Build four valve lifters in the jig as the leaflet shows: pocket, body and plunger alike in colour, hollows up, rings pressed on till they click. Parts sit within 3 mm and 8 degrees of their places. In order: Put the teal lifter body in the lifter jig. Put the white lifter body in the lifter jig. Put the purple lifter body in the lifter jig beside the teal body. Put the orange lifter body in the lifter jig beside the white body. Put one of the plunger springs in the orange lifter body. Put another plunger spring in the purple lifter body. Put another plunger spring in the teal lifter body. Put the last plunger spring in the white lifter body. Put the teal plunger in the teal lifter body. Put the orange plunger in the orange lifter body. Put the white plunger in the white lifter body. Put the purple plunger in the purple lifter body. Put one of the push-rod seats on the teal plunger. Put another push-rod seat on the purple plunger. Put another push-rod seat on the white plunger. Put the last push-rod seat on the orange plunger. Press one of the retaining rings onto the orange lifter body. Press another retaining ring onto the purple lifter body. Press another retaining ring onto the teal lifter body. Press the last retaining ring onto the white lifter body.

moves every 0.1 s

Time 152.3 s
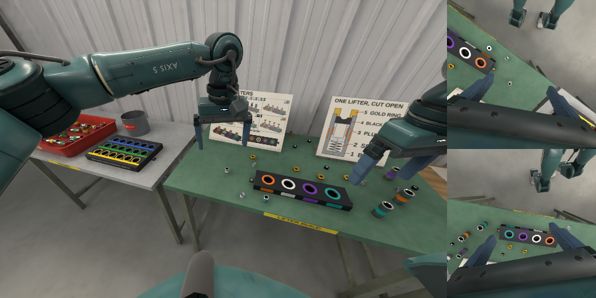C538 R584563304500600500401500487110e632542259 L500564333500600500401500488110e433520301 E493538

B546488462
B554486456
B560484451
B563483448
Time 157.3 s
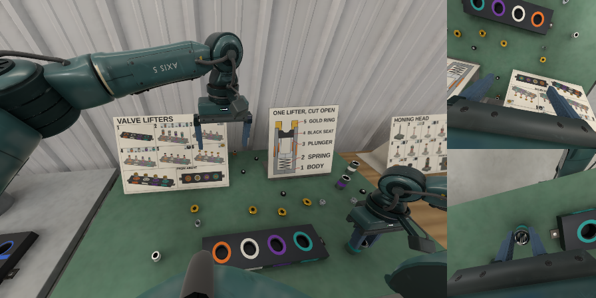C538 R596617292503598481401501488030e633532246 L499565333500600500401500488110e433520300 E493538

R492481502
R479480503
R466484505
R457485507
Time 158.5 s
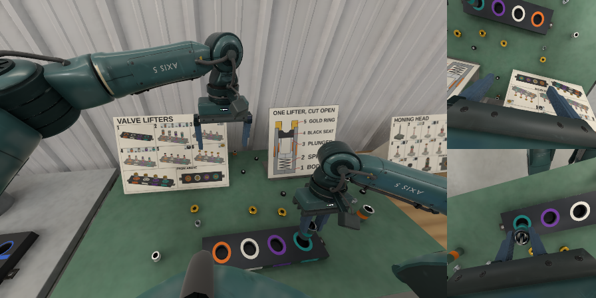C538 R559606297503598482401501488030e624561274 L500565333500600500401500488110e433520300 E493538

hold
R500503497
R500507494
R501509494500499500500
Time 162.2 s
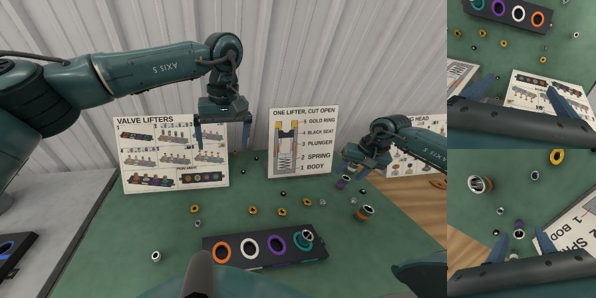C538 R619607348505599509411500546053e629554267 L499565333500600500401500488110e433520300 E493538

R544500539506513496500
R543499539506512496500
R544499539506512496500
R540499536506512496500
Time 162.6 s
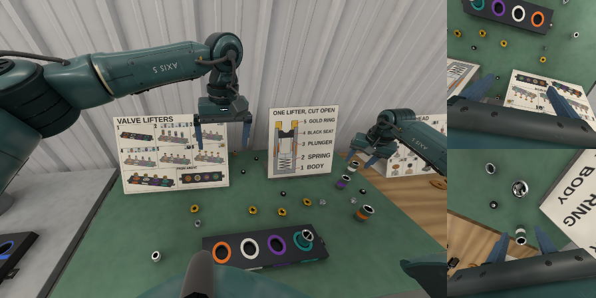C538 R635606362511598514420500560053e622559279 L499565333500600500401500488110e433520300 E493538

R533499530505510496500
R522499520503507496500
R510500510
hold
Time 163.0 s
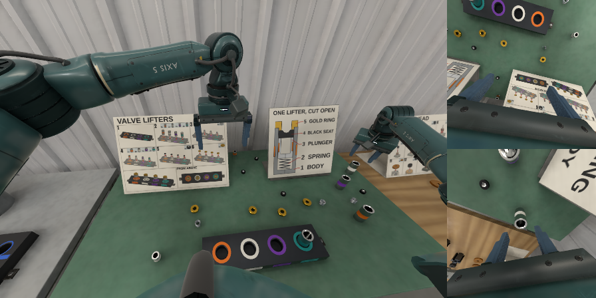C538 R645606371516597517427500568053e616559289 L499565333500600500401500488110e433520300 E493538

hold
hold
hold
R500510501
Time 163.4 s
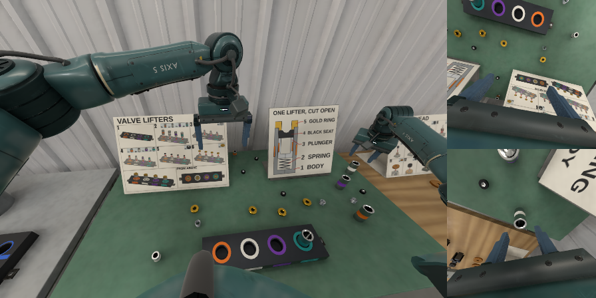C538 R645606371517597518427500568053e616559288 L499565333500600500401500488110e433520300 E493538

R501519501500500500494
R501524501
R501521501500500500490
R500515500
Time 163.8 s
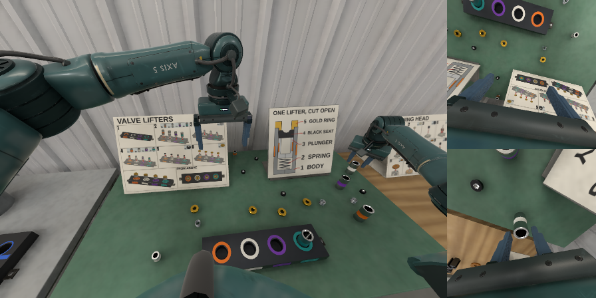C538 R646616371517597517427501568040e614561289 L500565333500600500401500488110e433520300 E493538

R500509500
R500505500
hold
hold
R500500500500500500460
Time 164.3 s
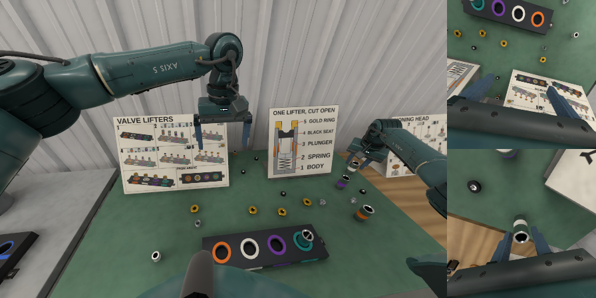C538 R645617371517597517427501568040e614562289 L499565333500600500401500488110e433520300 E493538

hold
hold
hold
hold
hold
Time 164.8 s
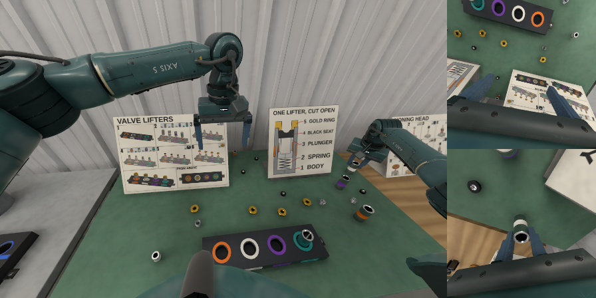C538 R645617371517597517427501568029e614562289 L499565333500600500401500488110e433520300 E493538

R495492498
R487484496
R473482492
R460487487
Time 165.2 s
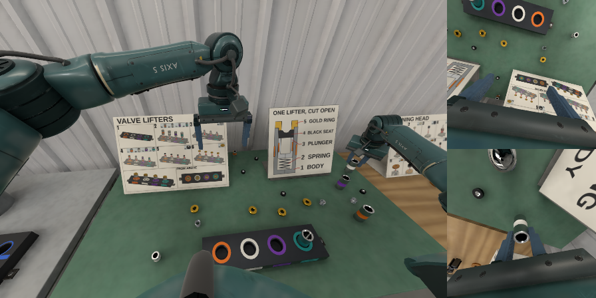C538 R640613369517597518427501568029e617562285 L499565333500600499401500488110e433520300 E493538

R452492482
R449494480
R448495478
R449497475
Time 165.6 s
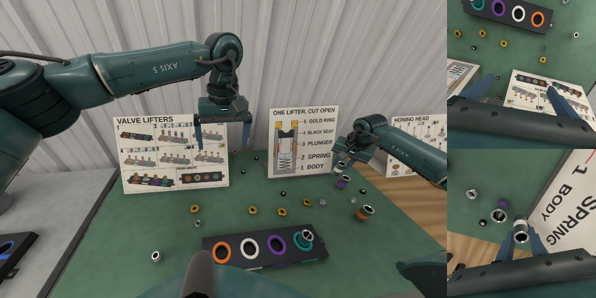C538 R619610361518597518427501568029e623561277 L499565333500600499401500488110e433520300 E493538

R451499473500499501500
R452501471
R454501469
R455502467
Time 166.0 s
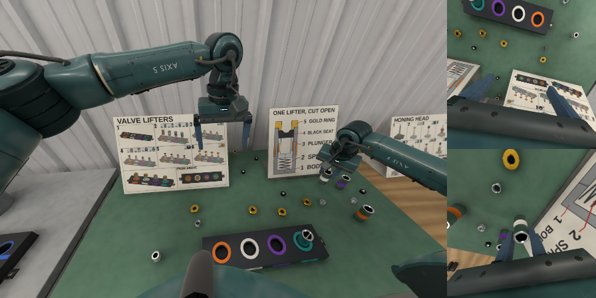C538 R601610351518597518426501567029e625560273 L499565333500600499401500488110e433520300 E493538

R456501466
R456501465
R455499465
R455497466
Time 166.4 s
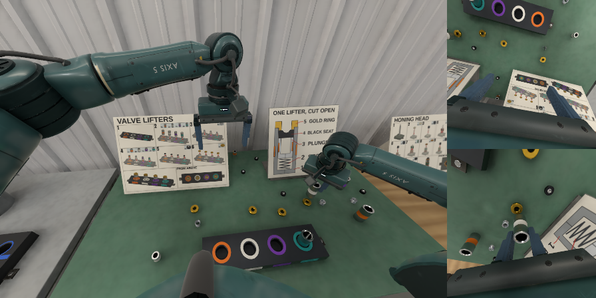C538 R581611335518597519426501568029e625561272 L499565333500600499401500488110e433520300 E493538

R455496467
R455495468
R455494469
R454493469e478511529
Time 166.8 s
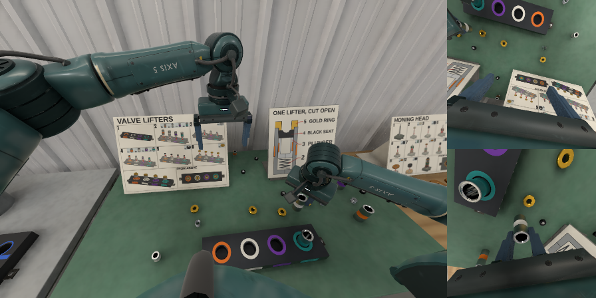C538 R562609321518597519426501567029e619568279 L499565333500600499401500488110e433520300 E493538

R454494469e474503535
R454494469e469499539
R453495469e462496543
R453496469e456494544
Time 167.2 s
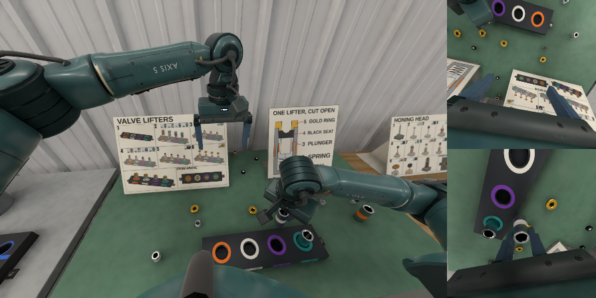C538 R542607308519596520426500567029e606569295 L499565333500600500401500488110e433520300 E493538

R454497469499501500500e449490543
R456497469e445486539
R462498474e449483531
R470499480e458483522
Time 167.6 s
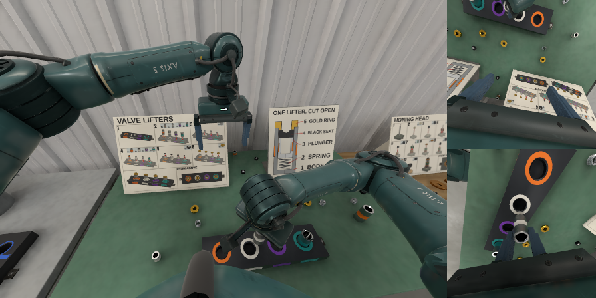C538 R525606295519596520427501568029e584563311 L500565333500600500401500488110e433520300 E493538

R483499488e476488512
R494499496
hold
hold
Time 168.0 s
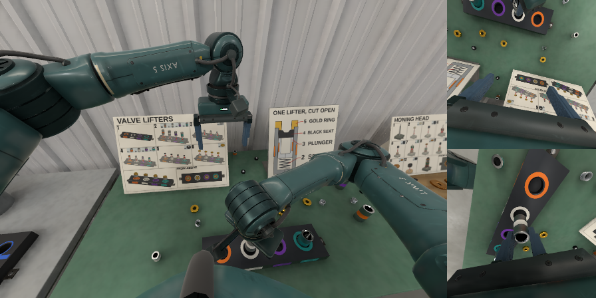C538 R520605293519596520427500568029e577560314 L499565333500600499401500488110e433520300 E493538

R500503500e501498500
R500507500e502495501
R500509501e501495501
R499509501e500496501
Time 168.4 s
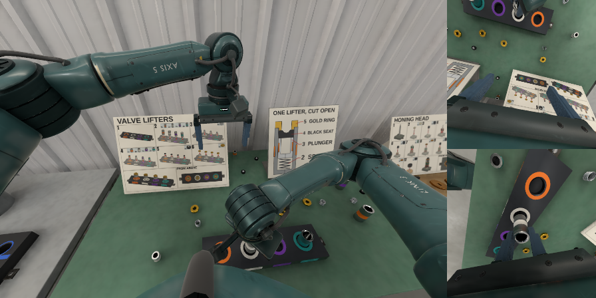C538 R520608293519596520427500568029e578559314 L500565333500600500401500488110e433520300 E493538

R499508500e499496501
R500507499e499495501
R500508499e499496501
R500509500e499496501
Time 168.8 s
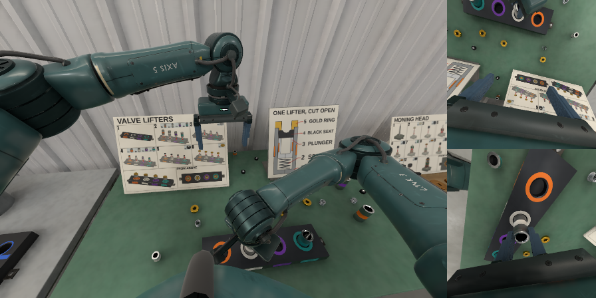C538 R520612293519596520427500568029e577557314 L500565333500600500401500488110e433520300 E493538

R500509499e498495501
R500507499e498495501
R500504499e498492502
R499502499e498493502
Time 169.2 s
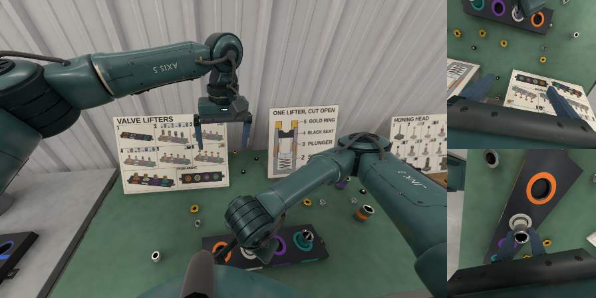C538 R520615293519596520427500568029e577555315 L499565333500600500401500488110e433520300 E493538

R499501499e498496501
hold
hold
hold
R500500499499499500515
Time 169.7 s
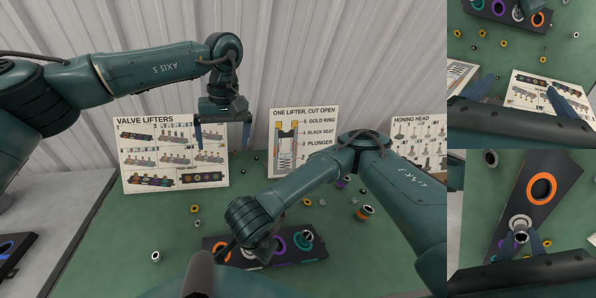C538 R520616293519596520427500568029e576554315 L499565333500600499401500488110e433520300 E493538

R500500499499499500512
hold
hold
R500493501
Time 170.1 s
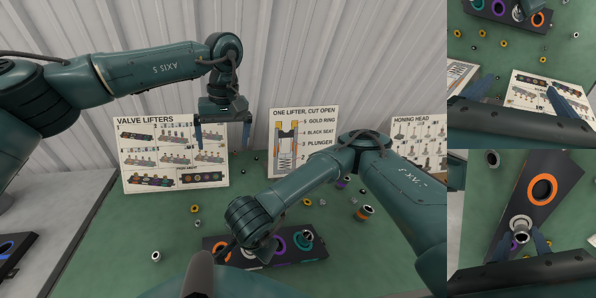C538 R520616293519596520426501568041e576554315 L499565333500600500401500488110e433520300 E493538

R501482501
R507478504500502500500
R519484510500506500500
R531492517500509501512
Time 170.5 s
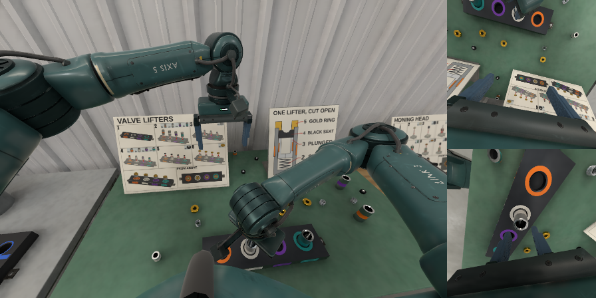C538 R524608295519596519429501570041e582549314 L500565333500600500401500488110e433520300 E493538

R541497523500512501500
R545498526499513501500
R547499526499514501500
R547499526500514501500
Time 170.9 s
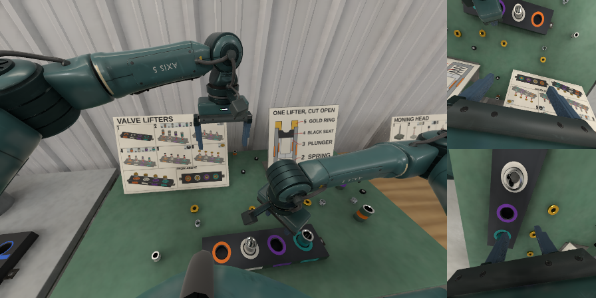C538 R542607305520597514443500582053e606546301 L499565333500600500401500488110e433520300 E493538

R547499526500514500500
R547499527500514500500
R547499527500514501500
R547499526500513501500
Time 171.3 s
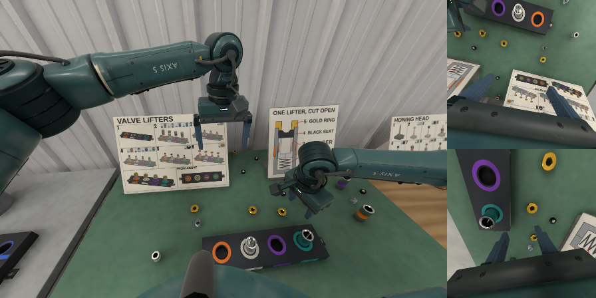C538 R562607316521597509462500592053e621545285 L499565333500600500401500488110e433520300 E493538

R547499526500513500500
R546499526500514500500e512495480
R546499526500514501500
R547499527500514501500
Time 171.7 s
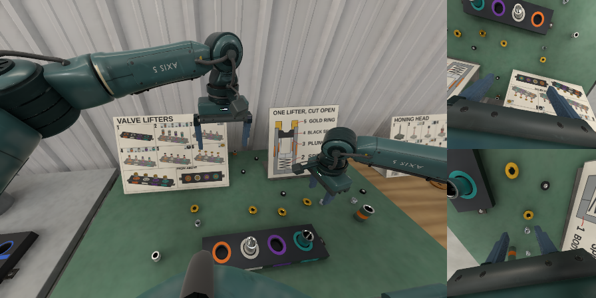C538 R582606327520598504481500598053e626543275 L499565333500600500401500488110e433520300 E493538

R547499526500514501500
R547499526500514500500
R547499526500514500500
R546499527500514501500
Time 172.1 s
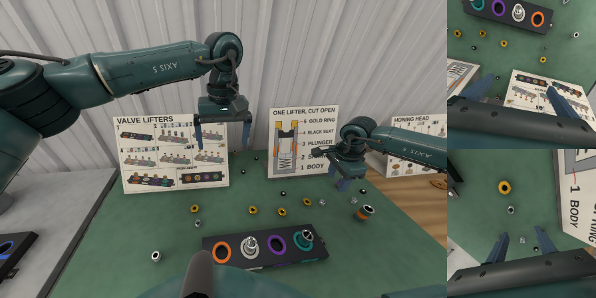C538 R602606338519598499502501600053e627544273 L499565333500600500401500488110e433520300 E493538

R546499527501513501500
R542500524501512500500
R535500520500510500500
R522500513500507500500
